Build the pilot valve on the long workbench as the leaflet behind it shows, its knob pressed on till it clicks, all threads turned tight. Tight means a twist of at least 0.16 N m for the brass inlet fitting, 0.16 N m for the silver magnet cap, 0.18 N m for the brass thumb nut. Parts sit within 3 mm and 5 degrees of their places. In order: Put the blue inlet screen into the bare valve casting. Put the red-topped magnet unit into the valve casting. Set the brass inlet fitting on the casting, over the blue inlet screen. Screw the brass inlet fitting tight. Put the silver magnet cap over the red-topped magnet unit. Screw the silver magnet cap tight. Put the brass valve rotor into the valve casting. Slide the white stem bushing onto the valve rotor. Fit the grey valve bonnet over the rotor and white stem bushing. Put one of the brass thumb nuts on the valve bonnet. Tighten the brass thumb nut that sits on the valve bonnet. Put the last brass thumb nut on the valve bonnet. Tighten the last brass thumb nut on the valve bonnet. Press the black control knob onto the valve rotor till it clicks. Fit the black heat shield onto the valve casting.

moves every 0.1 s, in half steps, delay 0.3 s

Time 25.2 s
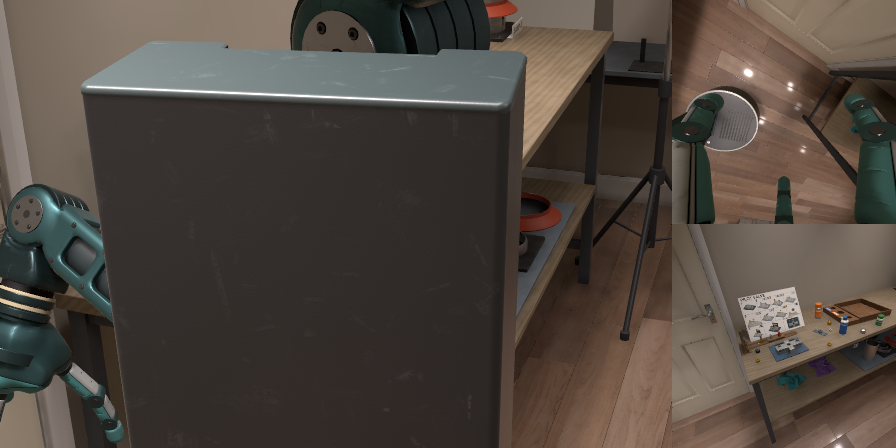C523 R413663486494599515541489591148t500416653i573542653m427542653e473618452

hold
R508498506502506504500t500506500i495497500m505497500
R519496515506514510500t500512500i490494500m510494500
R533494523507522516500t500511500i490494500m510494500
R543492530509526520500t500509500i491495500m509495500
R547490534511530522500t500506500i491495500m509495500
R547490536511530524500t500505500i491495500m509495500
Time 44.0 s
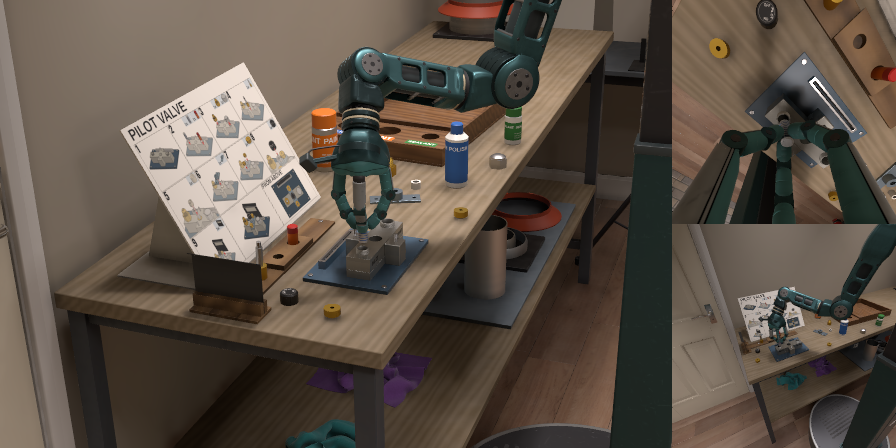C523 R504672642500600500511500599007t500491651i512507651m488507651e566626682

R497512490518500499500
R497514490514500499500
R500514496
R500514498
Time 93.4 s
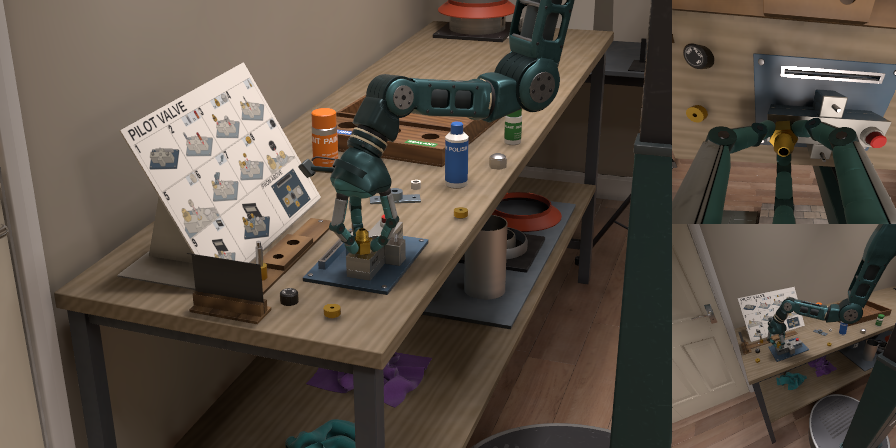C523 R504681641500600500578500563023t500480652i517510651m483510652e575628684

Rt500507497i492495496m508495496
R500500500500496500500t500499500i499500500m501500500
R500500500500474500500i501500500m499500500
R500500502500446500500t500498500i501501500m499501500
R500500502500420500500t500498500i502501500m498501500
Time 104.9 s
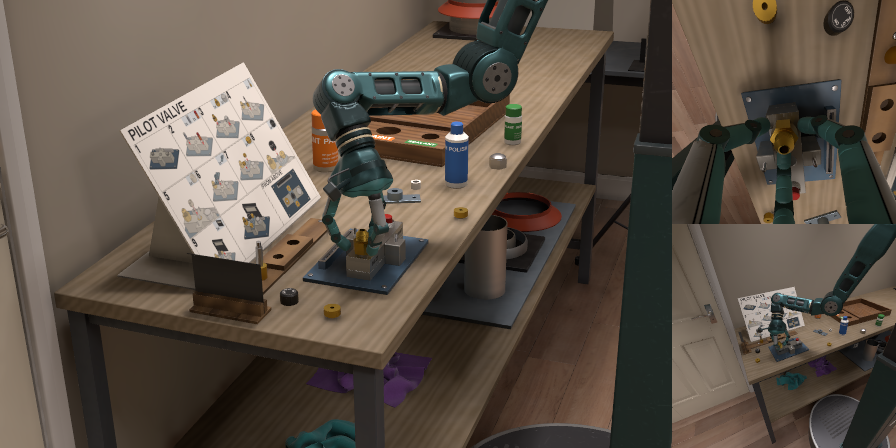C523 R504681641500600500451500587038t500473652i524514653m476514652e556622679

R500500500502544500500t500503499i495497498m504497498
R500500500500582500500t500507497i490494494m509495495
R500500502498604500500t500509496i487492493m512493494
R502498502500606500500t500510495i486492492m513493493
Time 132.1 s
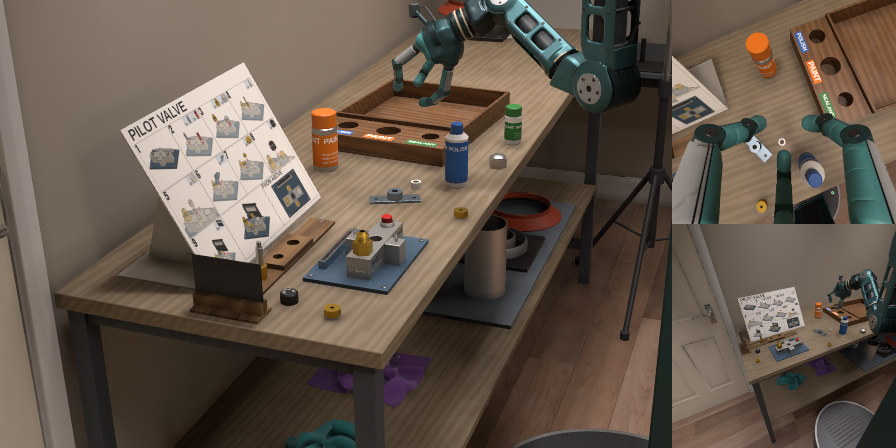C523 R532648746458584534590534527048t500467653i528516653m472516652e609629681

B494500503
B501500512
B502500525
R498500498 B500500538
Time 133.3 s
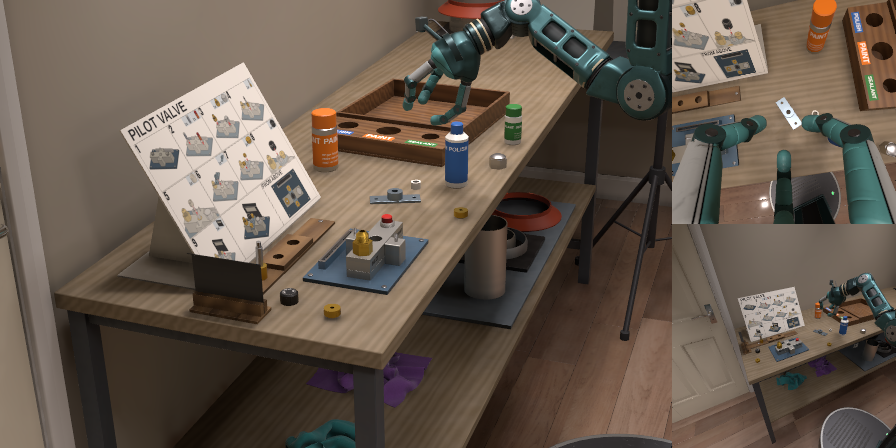C523 R533648712450584522579534551048t500467653i528516653m472516652e624629672

B500500578
B500500572
B500500565
B500500556
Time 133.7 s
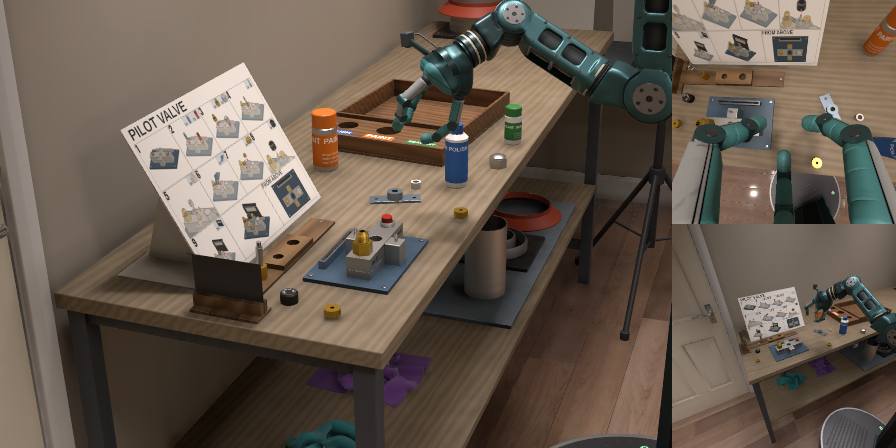C523 R527648686446584510565534568048t500467653i528516653m472516652e625629668

B500500545
B500500533
R500500503 B500500521
hold
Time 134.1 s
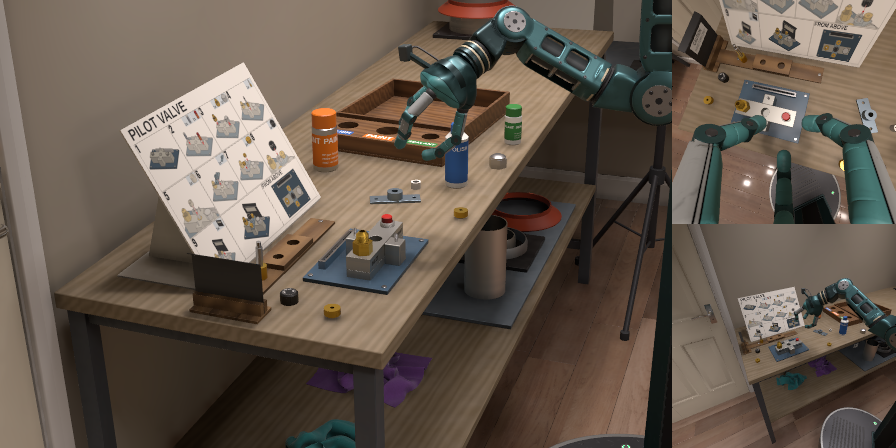C523 R526648666445584500552534578048t500467653i528516653m472516652e626629665

hold
hold
hold
hold
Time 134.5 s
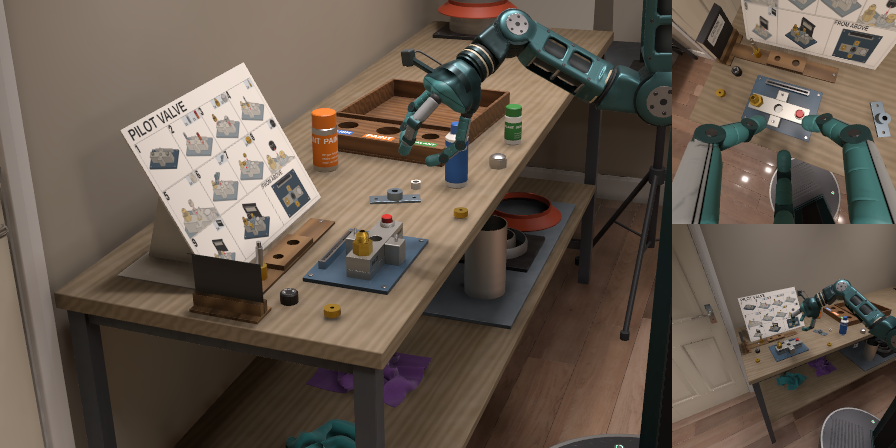C523 R527648660445584497548534581048t500467653i528516653m472516652e627629664

R502500501
R505498516500504500500
R511494534501510498500
R518490562501518498500
R526488584503524500500
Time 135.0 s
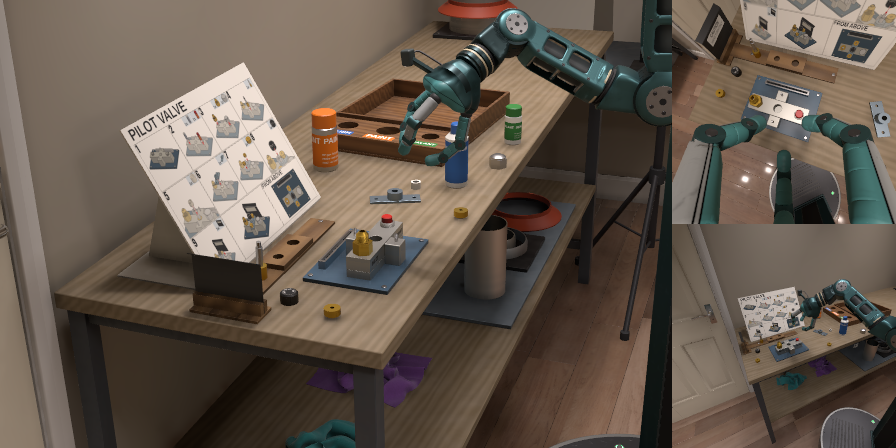C523 R527648661445584497548534581048t500467653i528516653m472516652e627629664

R532486599503528500500
R536488604504530498500
R536490607504530498500
R539492606504532498500
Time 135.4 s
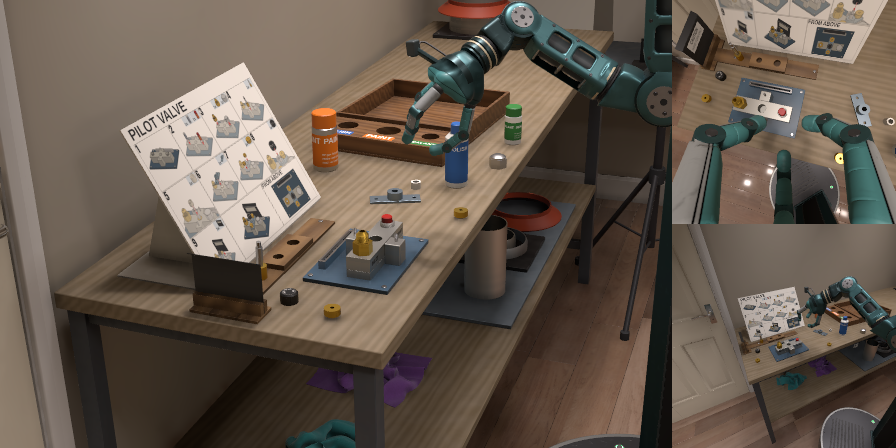C523 R530646672446584504557533575048t500467653i528516653m472516652e629629663

R542494606505532496500
R545496606505534496500
R546498604504534498500
R550502602502532497500
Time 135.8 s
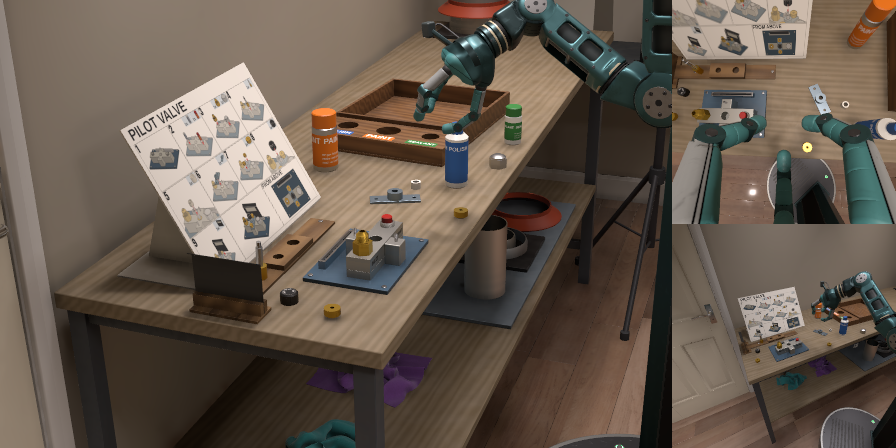C523 R537644691448584515570532564048t500467653i528516653m472516652e628629660

R555506599502532497500
R559510597505532496500
R560516595505532496500
R560524592504530495500
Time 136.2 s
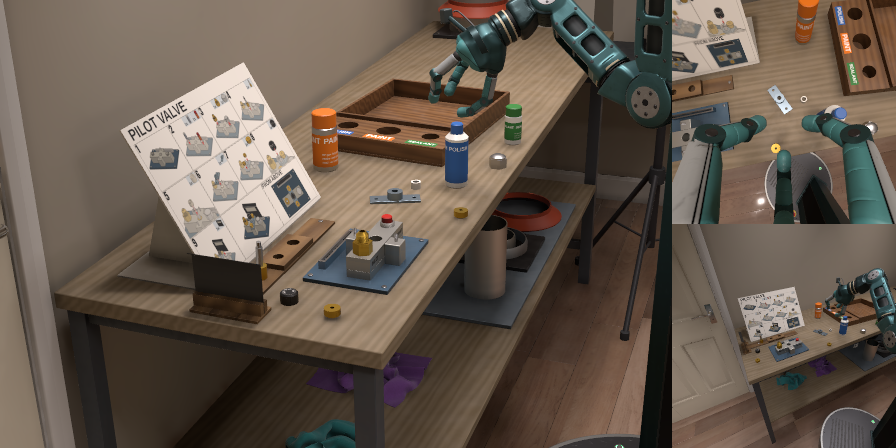C523 R547643715455585529584529545048t500467653i528516653m472516652e625629661

R555540589502528497500
R551552585504524498500
R546568578504522498500
R538578572504518495500
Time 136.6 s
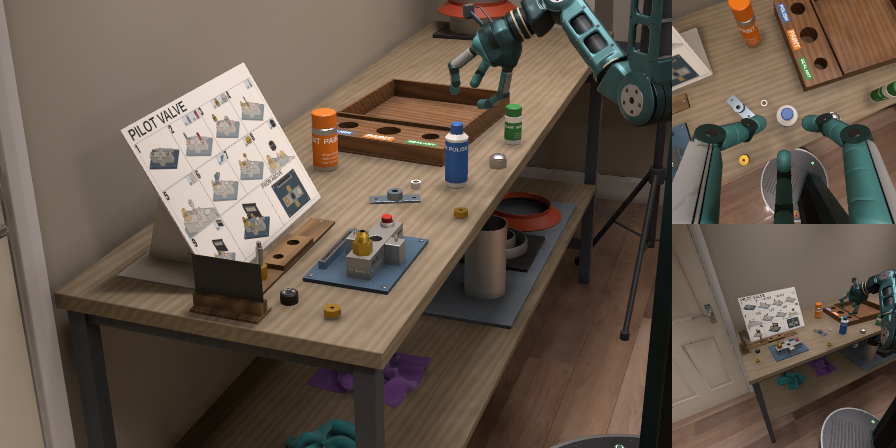C523 R560647735464585539593527526048t500467653i528516653m472516652e623630662

R531586567504516495500
R528586562502514497500
R523580548501512498500
R515570532501508498500
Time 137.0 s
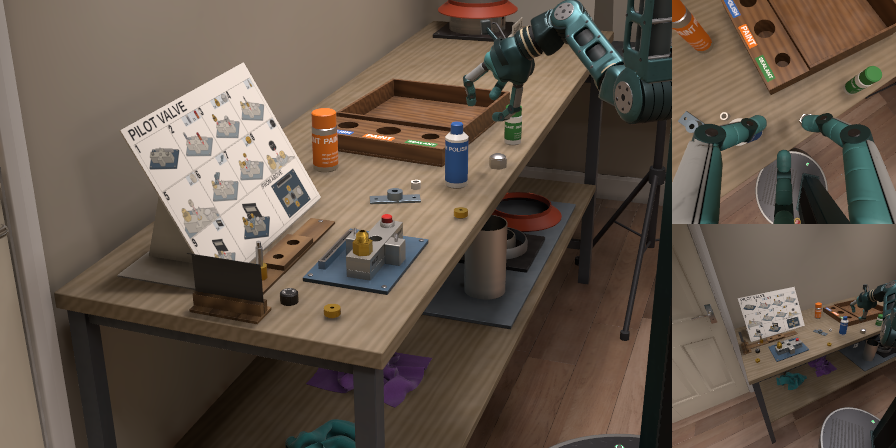C523 R570660751472585546596525512048t500467653i528516653m472516652e621630666

R509552515
R502534504
R500516500
R500506497
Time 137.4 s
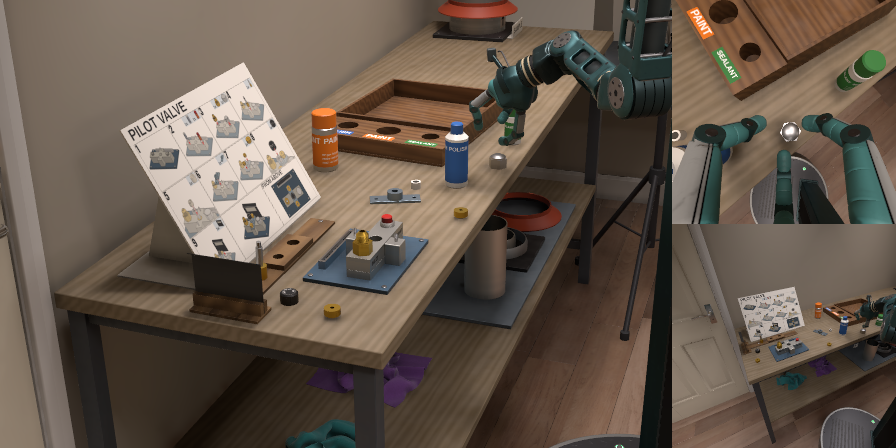C523 R575676762477584548597523504048t500467653i528516653m472516652e620629670

hold
hold
R500504503491498495500
R501508506480498490500
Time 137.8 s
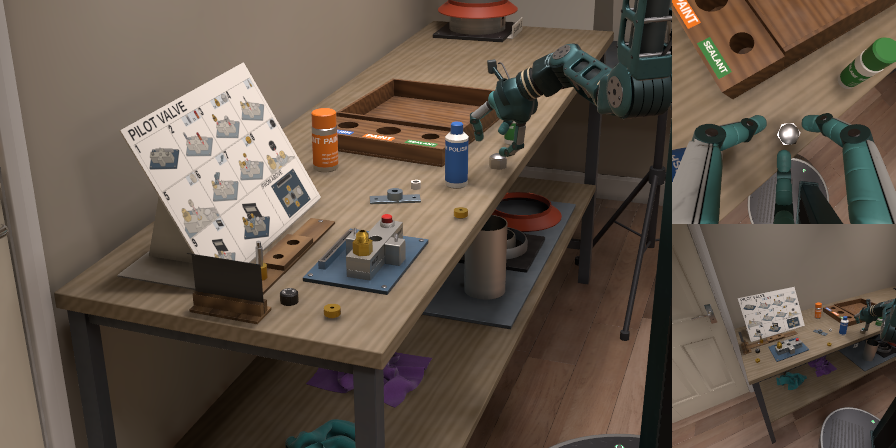C523 R575681763478584549597523504048t500467653i528516653m472516652e620629671

R501510508474496485500
R501512508469496484500
R501512508469496484500
R501512506468496485500
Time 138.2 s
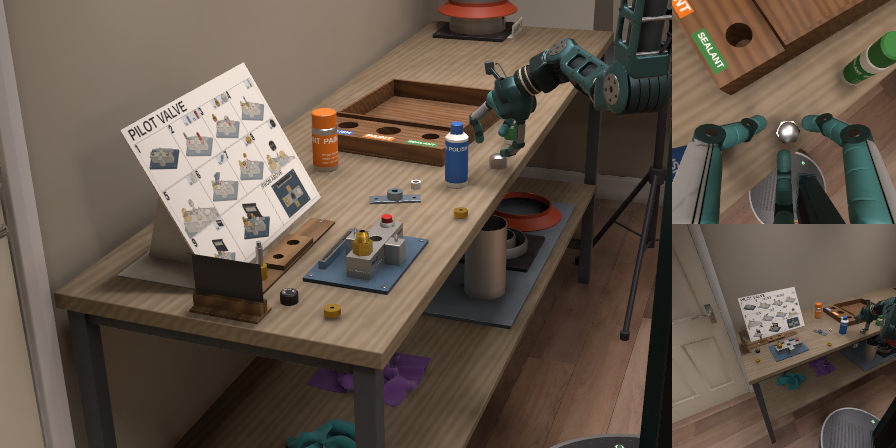C523 R575682763480588543598520504048t500467653i528516653m472516652e619629674

R502512504468496485500
R502516507468496485500
R502524507473496486500
R502530507476496489500t500504500i497499500m502499500
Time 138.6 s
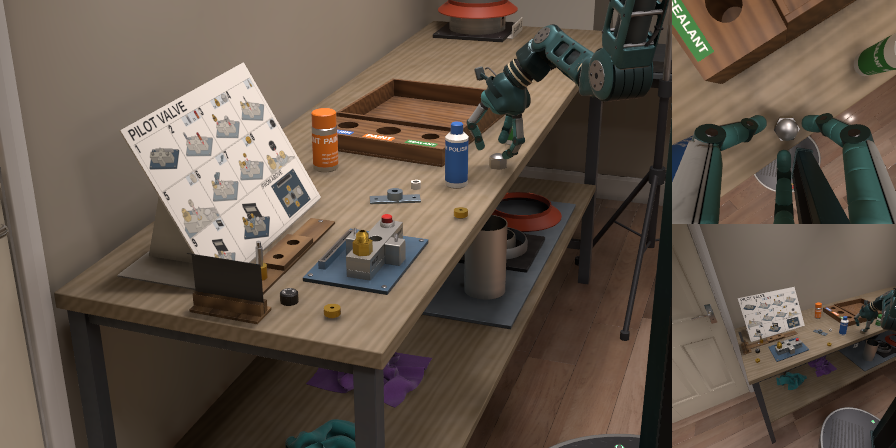C523 R576685764490597520600509503048t500467653i528516653m472516652e616627687

R502532504483498492500t500506500i496497500m504498500
R500528503t500506500
R501518498498498499500t500506500i495497500m504498500
Rt500506500i495497500m504498500
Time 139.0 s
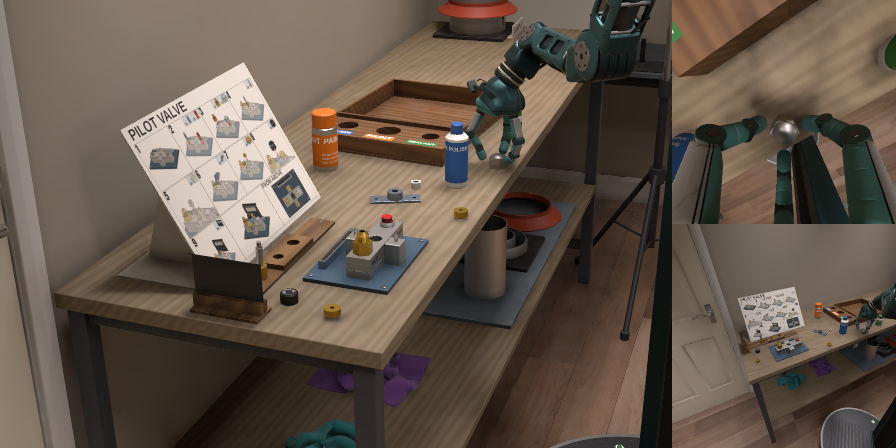C523 R577690764499600501600501505046t500469653i527516653m473516652e612622700

Rt500506500m504498500
R500500500t500506500i495497500m504498500
Rt500501499i499500500m504498500
Rm502499500
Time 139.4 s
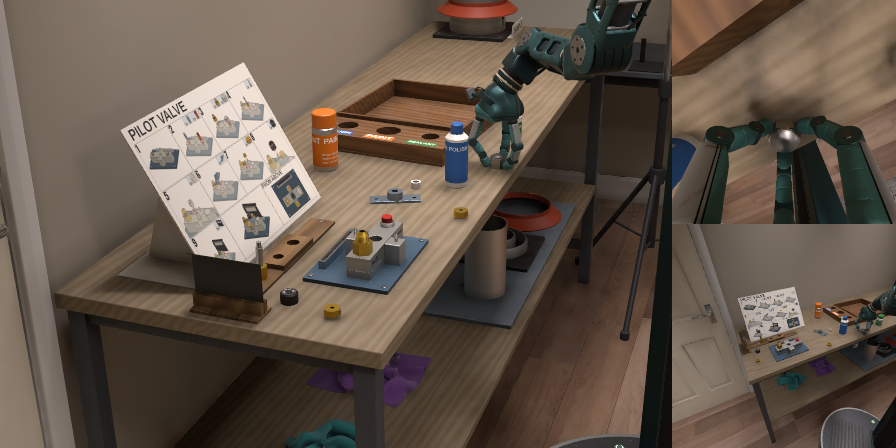C523 R577693764500600500600500506033t500477653i522513653m477513652e611620704

Rt500508497i492495496m507496497
Rt500514495i485491493m513493494
Ri485491493m513492494
Rm513493494
R500496500
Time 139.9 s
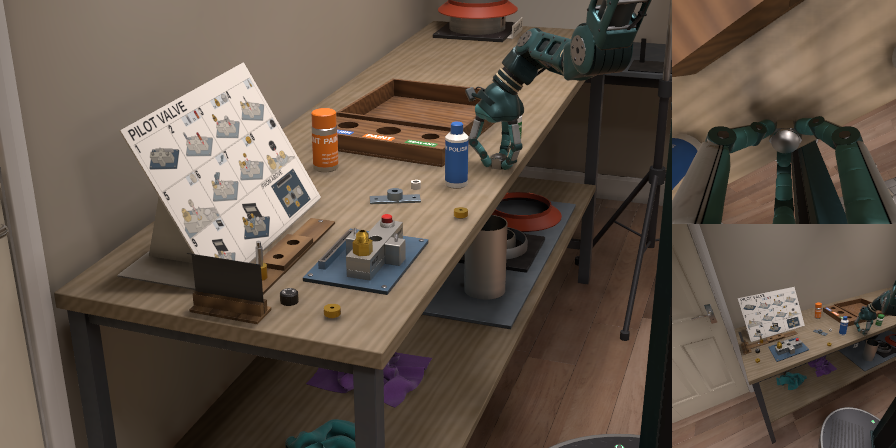C523 R577693764500600500600500506028t500479653i521512653m480512652e611620704

R500484500
R498466499
R495448491503496502500
R489436479508490506500t500513495i485491493m514492493
R478424460515482509500t500514494i483490492m516491492
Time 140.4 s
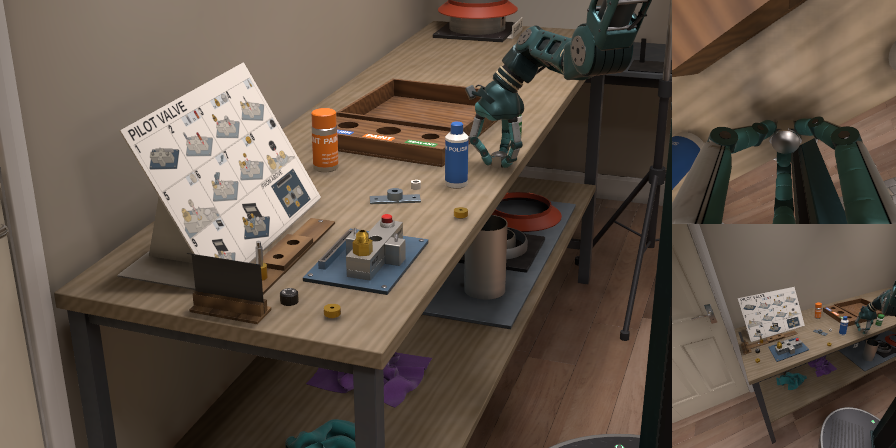C523 R577692764500600500600500506027t500480653i520512652m480511652e611620703

R469416448519476512500t500515493i481489490m518490491
R465414440521474512500t500516492i480488489m518490490
R462416438523472513500
R461426437521470512500m518490490
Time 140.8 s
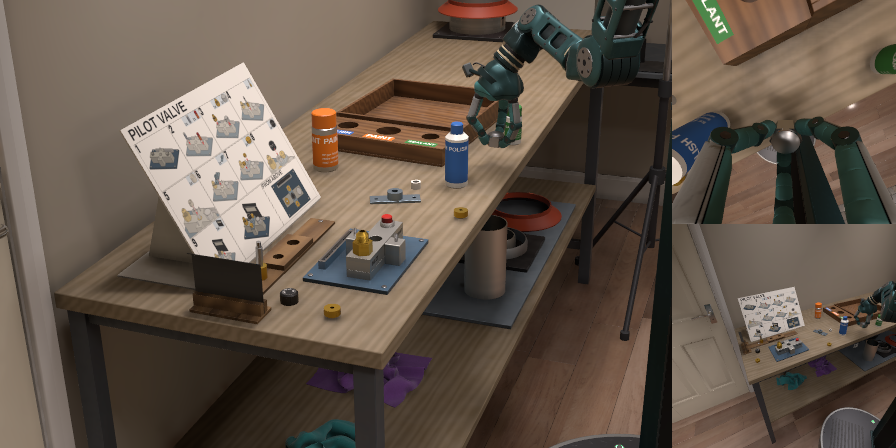C523 R574680761496600505599503513027t500480653i520512652m481511652e612623696

R459436435520468510500
R460450434517466511500
R459462433515466509500
R459474433515466509500
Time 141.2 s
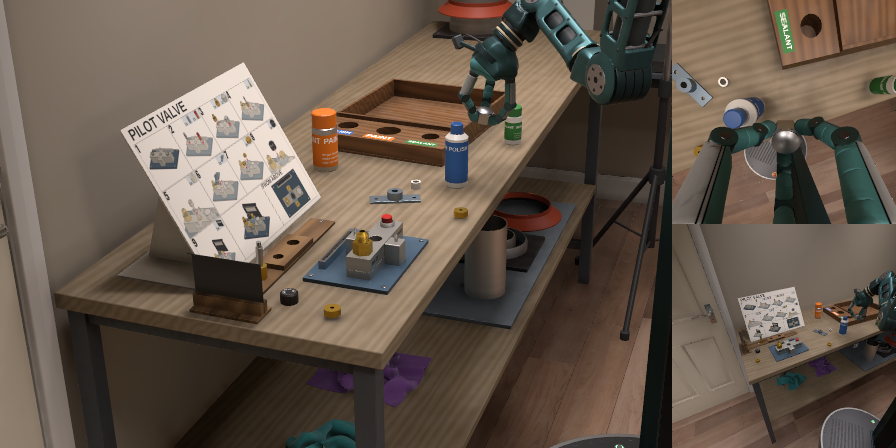C523 R565661747484597521593508535027t500480653i520512652m481511652e614627684

R457480431514464508500
R457486428512464507500
R454490426512464504500
R450494421510462503500
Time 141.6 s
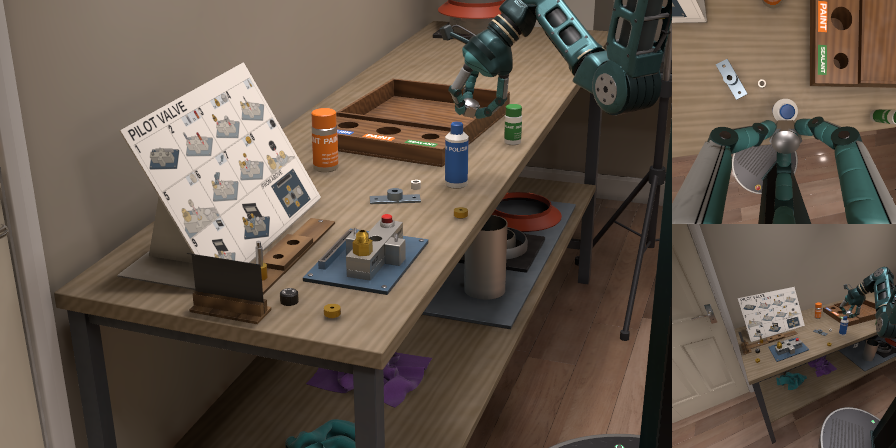C523 R558654735474593526583508555027t500480653i520512652m481511652e616629676

R447496416508462499500
R443500410503462492500
R441504409499462489500
R439506412495464486500
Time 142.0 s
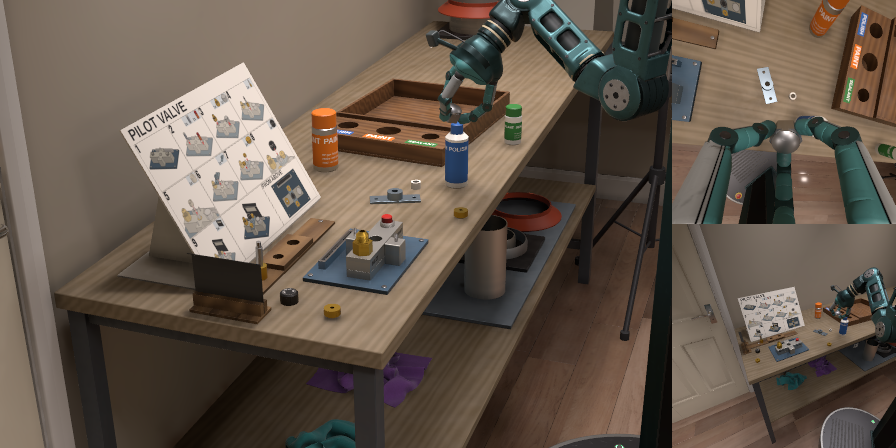C523 R548652720464589527566505575027t500480653i520512652m481511652e617629671

R442510415492466484500
R444516421493466482500
R451522429495466481500
R458526437498466480500
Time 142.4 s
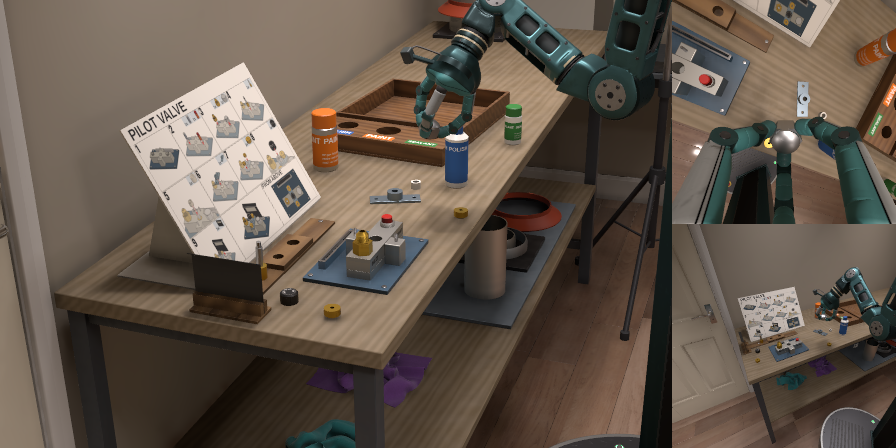C523 R535653699465592516542500591027t500480653i520512652m481511652e613629672

R461528442499466479500
R465532447499466479500
R467534451499468479500
R469536455499468479500
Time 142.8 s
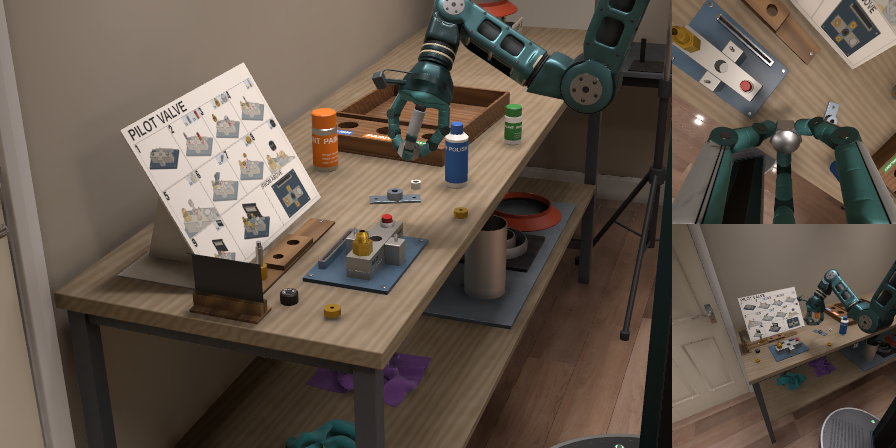C523 R525658684476597507519497598027t500480653i520512652m481511652e601627674

R470538457499466479500
R472540458498468480500
R474542462495472484500
R483538477497482490500
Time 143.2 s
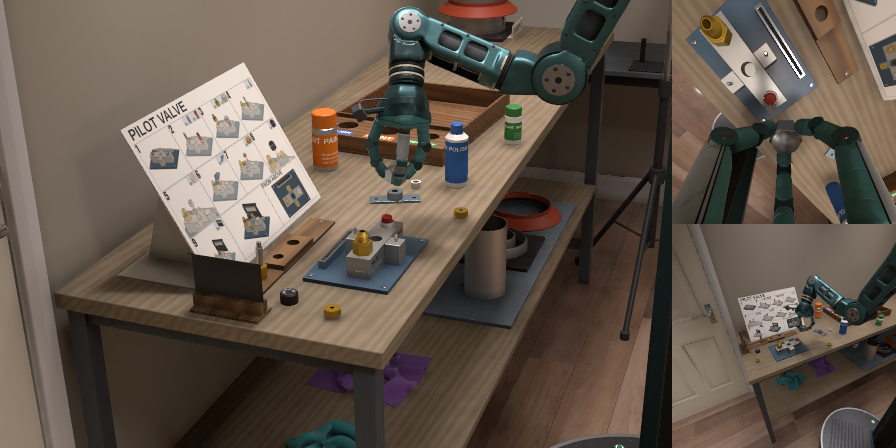C523 R520664676488599503498497600027t500480653i520512652m481511652e588622675

R495530491
R503518500
R502510501
hold
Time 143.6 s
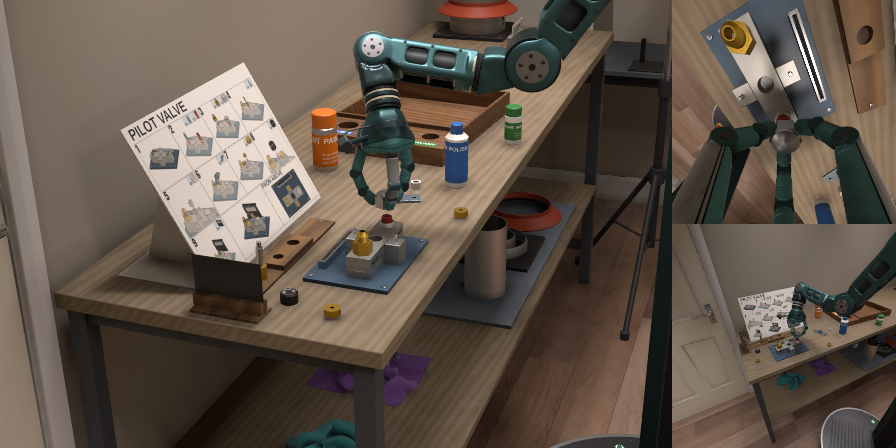C523 R514674668500600500478500598027t500480653i520512652m481511652e576616674

R500502500
hold
hold
hold
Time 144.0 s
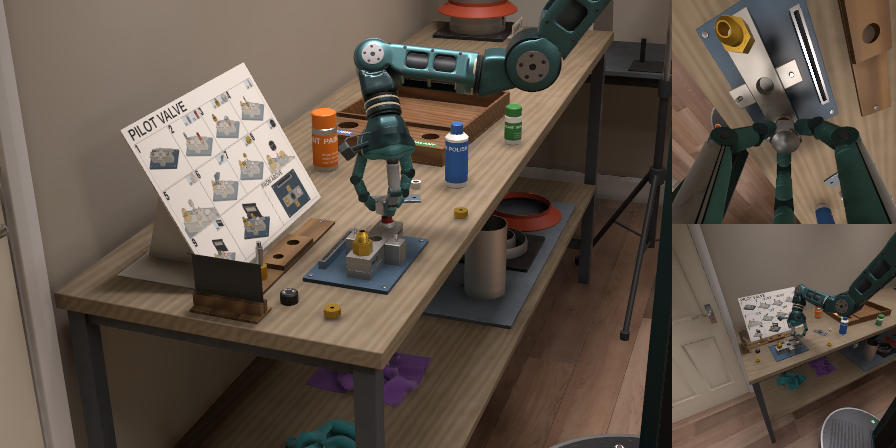C523 R515676668500600500478500598027t500480653i520512652m481511652e576616674

hold
R501502498
R502504497i481488490m519490490
R501510496i481488490m519490490
R500512497i481488490m519490490
R500514500i481488489m519490490
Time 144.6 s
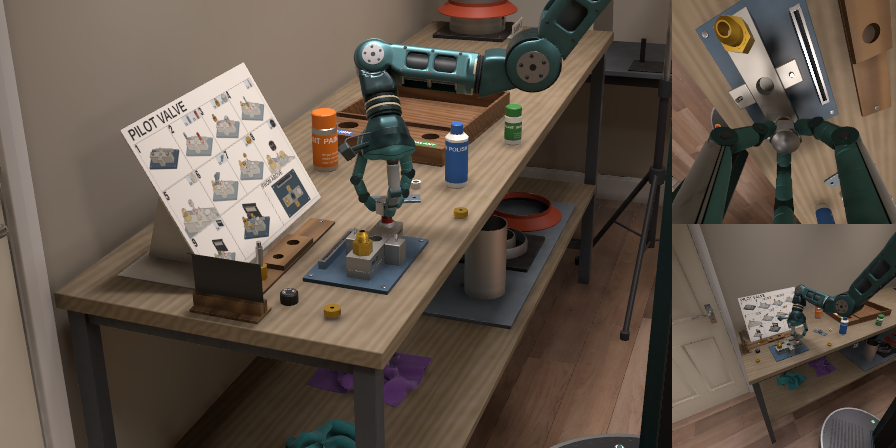C523 R515676668500600500478500598027t500480653i520512652m481511652e576616674

R502516501t500515493i481487489m519490490
R500516500
R500514500500502500500i481488490m519490490
R500508500500508500500i481488490m519491490
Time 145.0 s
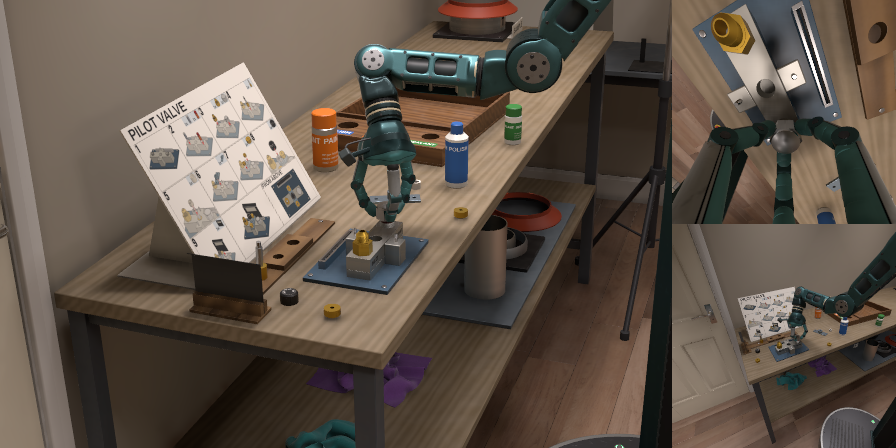C523 R515678667500600500478500598027t500480653i520512652m481511652e576616673

R500504500500518500500i481488490m519490490
R500504500500540500500i481487490m519491490
R500504500500562500500i481487490m519491490
R500504500500576500500i481487490m519491490
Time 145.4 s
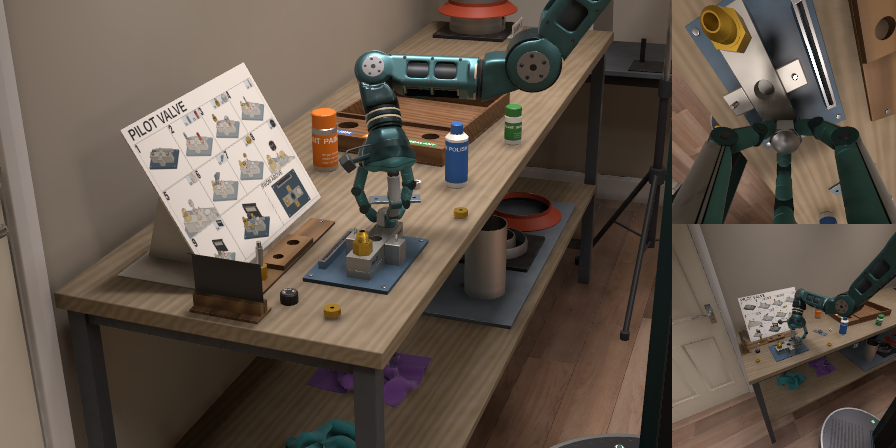C523 R515681667500600500480500598027t500480653i520512652m481511652e576616673

R500504500500578500500i481487490m519491490
R502504501500578500500i481487490m519491490
R502504501500578500500i481487490m519491490
R502504501500578500500i481487490m519491490
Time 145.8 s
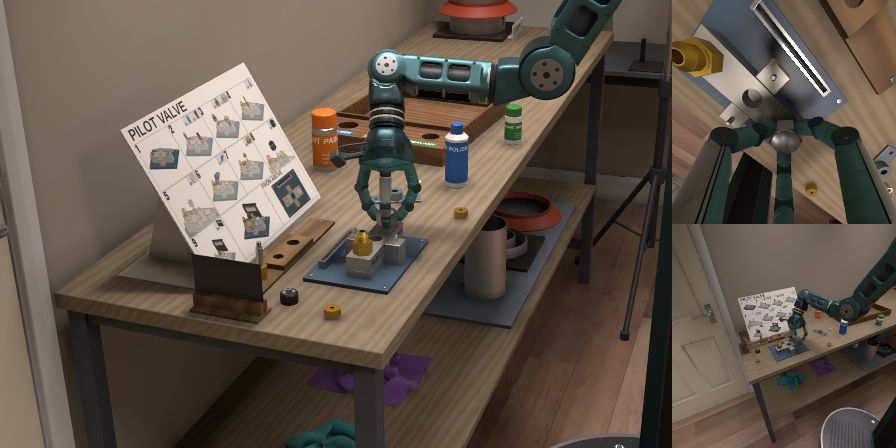C523 R515681667500600500510500599027t500480653i520512652m481511652e583620673

R503504500500576500500i481487490m519491490
R503504500500576500500i481487490m519491490
R503504500500578500500i481487490m519491490
R503504500500578500500i481487490m519491490
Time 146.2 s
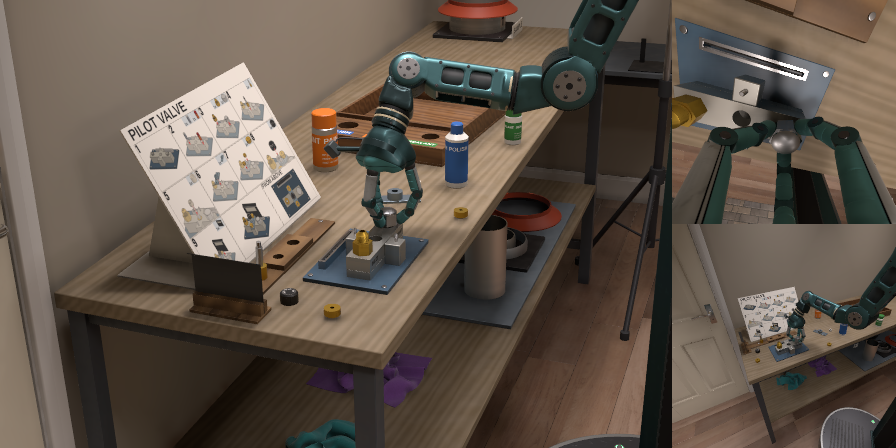C523 R515681668500600500565500576027t500480653i520512652m481511652e591624670

R504504498500572500500i481487490m519491490
R504504498500548500500i481487490m519491490
Ri481487490m519491490
Ri481487490m519491490
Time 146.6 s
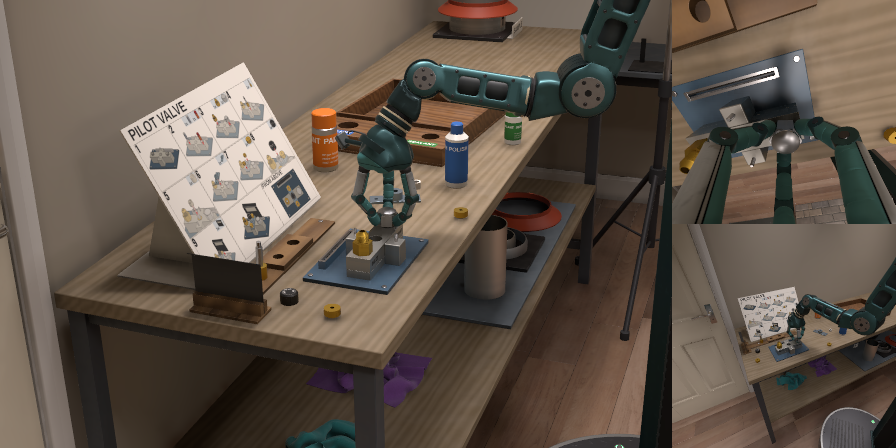C523 R514681668500600500595500532027t500480653i520512652m481511652e597626668

Ri481487490m519491490
Rt500512495i486490493m514493493
R503500500t500504498i495496498m505498498
R503498502500500497500t500499500i501500500m499500500
Rt500499500
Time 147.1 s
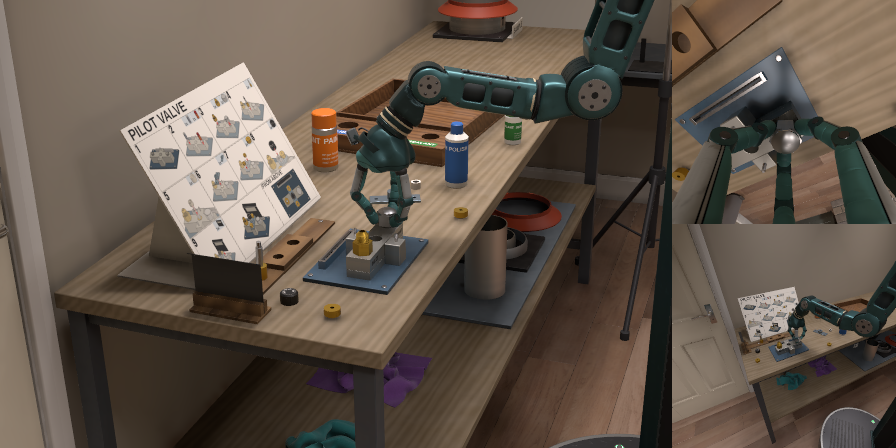C523 R514681668499600500599501512027t500480653i520512652m481511652e599626667

R502498501500494500500t500499500i502501500m499501500
R502500501500472500500t500498500i502501500m498501500
R502500501500446500500t500493500i505503500m495503500
R502500501500418500500t500492499m495503500
R500500500500398500500i502501500m497502500
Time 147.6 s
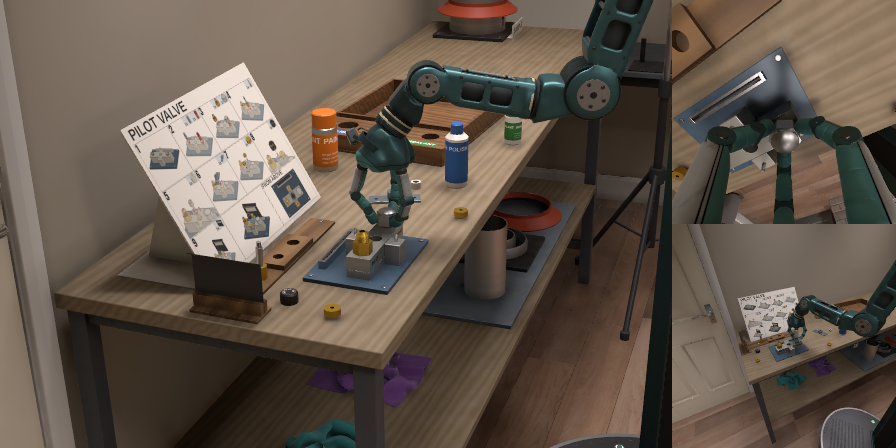C523 R515681668500600500599500513031t500477653i522513653m479512652e598626667

R497500500500388500500t500498500
R497498500500386500500t500501500
R497498500498386499500
R497500500498386499500
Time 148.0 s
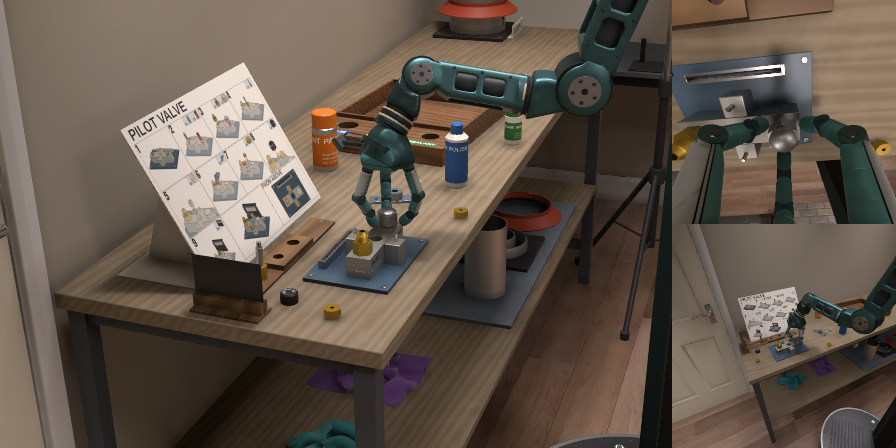C523 R515681668500600500585500553042t500470653i526515653m475515652e595625669

R499500502500386500500
R500500500500390500500
R501498498498412499500
R500498497498438499500t500503500i497498500m502499500
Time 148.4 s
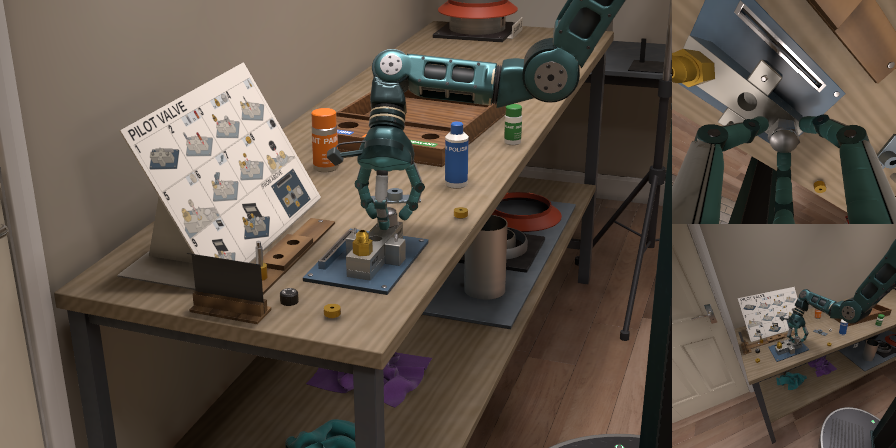C523 R515681668500600500512500599042t500470652i525515653m474515652e582619673

R500500500500468500500t500505500i495497500m504498500
Rt500505500
Rt500505500i495497500m504498500
R500500500500508500500t500504500i497498500m504498500
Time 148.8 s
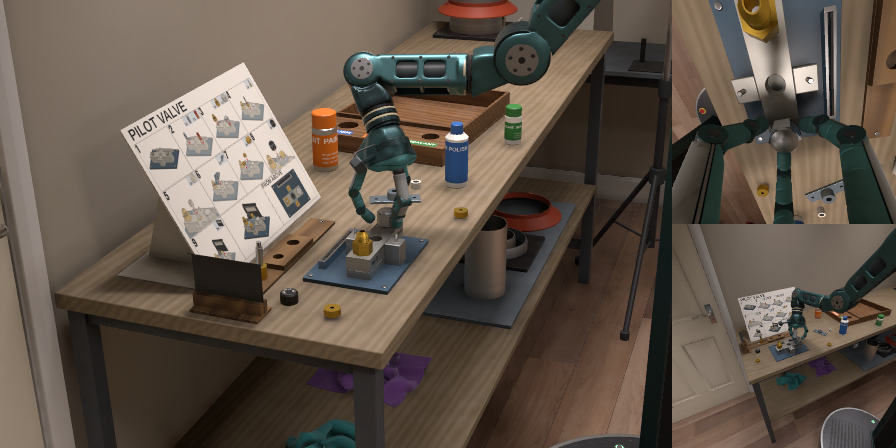C523 R515681668500600500455500589042t500470652i525515653m474515652e571613673

R500500500500546500500t500503499i495497498m504498499
R500500500500588500500t500506497i491495495m507496496
R500500500500610500500t500509496i488493494m510494495
R500500500500614500500t500510495i487493493m512493494
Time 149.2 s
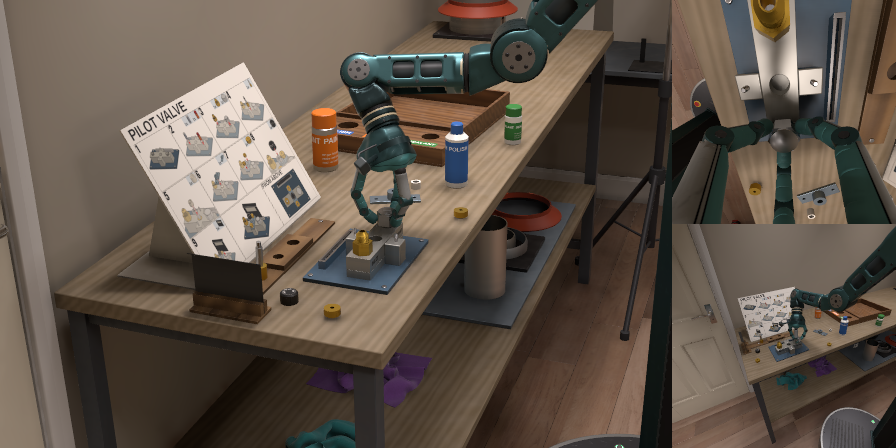C523 R515681668500600500448500585031t500477653i520512653m479512652e570612673

R502498501500616500500t500511495i486492493m513492494
R502498501500616500500t500512495i485491492m514492493
R500498500500614500500i484491491m515491492
R501498498502614501500
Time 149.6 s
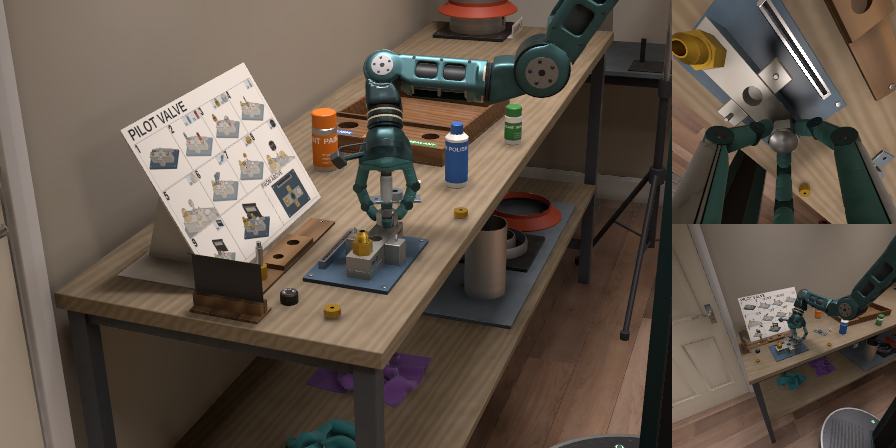C523 R515681668500600500503500600028t500477652i519511652m480511652e582619673

R501498498502612501500
R501498498500606503500
R500498500500570503500
R498498499500530500500
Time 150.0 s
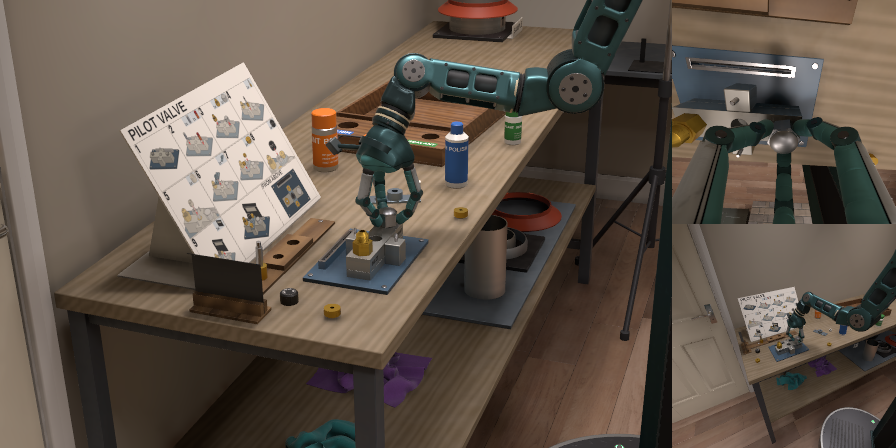C523 R515681668501600500581499559027t500478652i519511652m481511651e594625669

R498498499500506500500t500510495i487492493m512493494
Rt500508497i489493495m509494496
Rt500509496i488492494m511493495
Rt500506497i491495496m508495496
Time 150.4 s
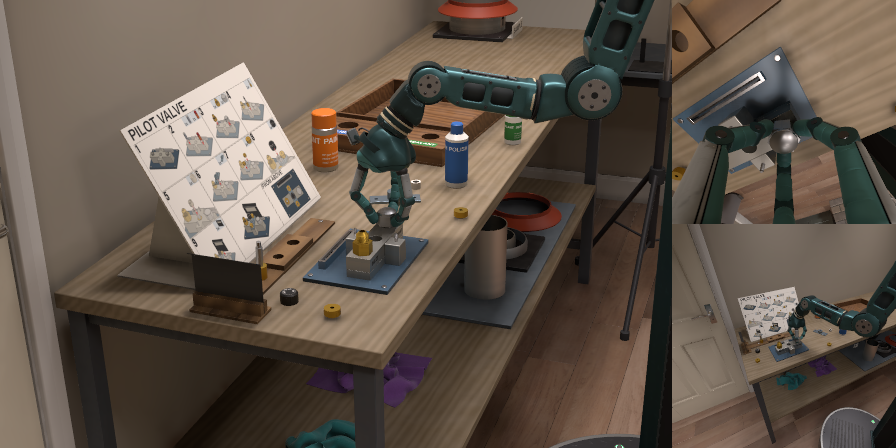C523 R515681668500600500599500512027t500478652i519511652m481511651e598626667

R500498500t500503499i497498499m503498499
R500498500500496500500t500499500i501500500m499500500
R500498500500476500500t500499500
R500500500500450500500t500498500i501501500m499501500
R502500501501420498500t500498500i501501500m498501500
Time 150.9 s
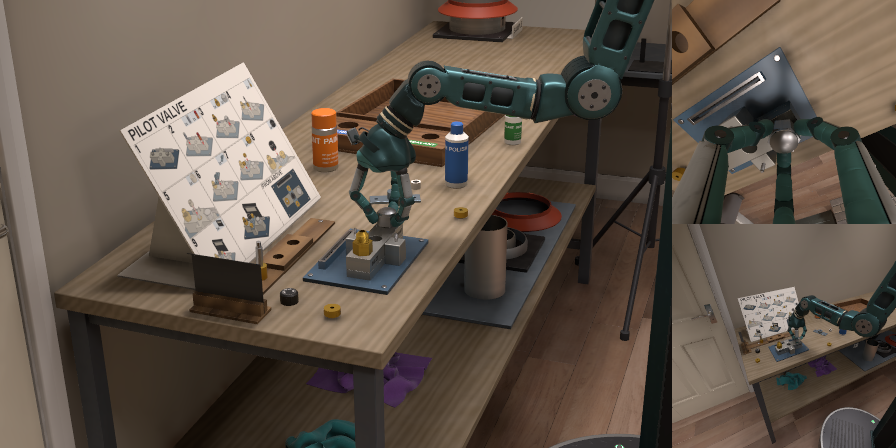C523 R515681668500600500599500512029t500477652i520511652m480512652e598626667

R502500501500398497500t500496500i503502500m497502500
R500502500498388499500
R498502499499386502500
R498500499499386502500
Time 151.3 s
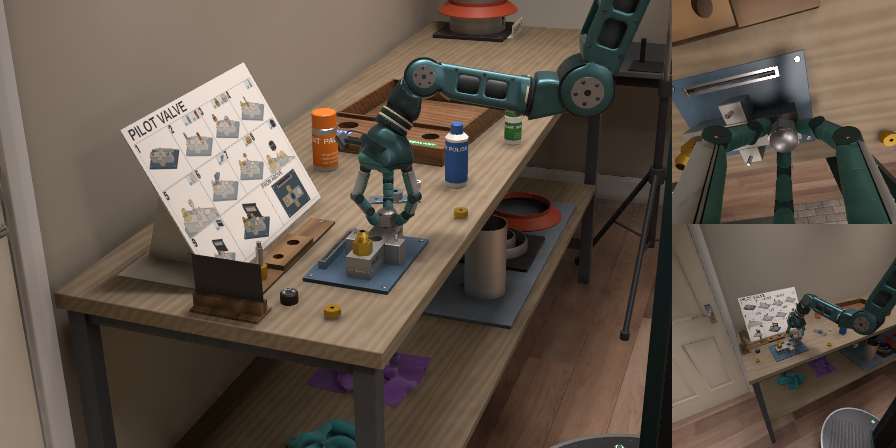C523 R515681668500600501591500542033t500475652i521512652m478512652e596626668

R499498502500384500500i501501500
R499498502500384500500t500499500m499501500
R500500500500388500500
R500500497498410499500i501501500
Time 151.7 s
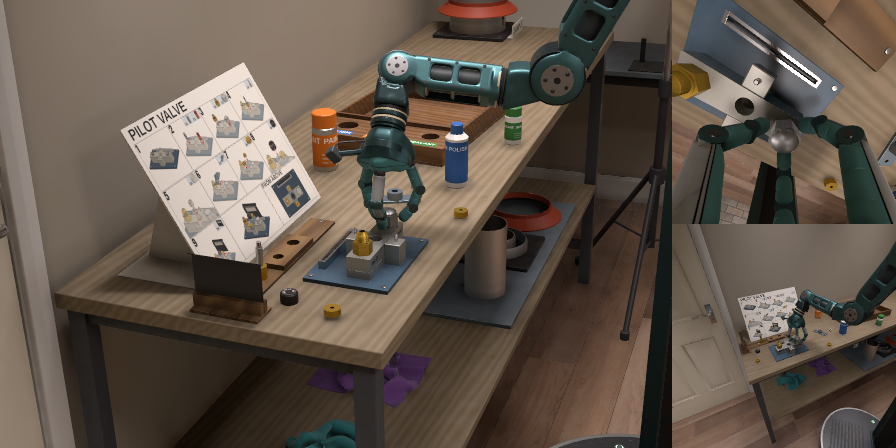C523 R515681668500600500524500597039t500472652i524514652m476514652e586622672

R500500500500436497500t500501501i498499500m501499501
R500498500501466498500t500504501i496497500m503498501
Rm504498500
Rt500506500i496497500m505497500
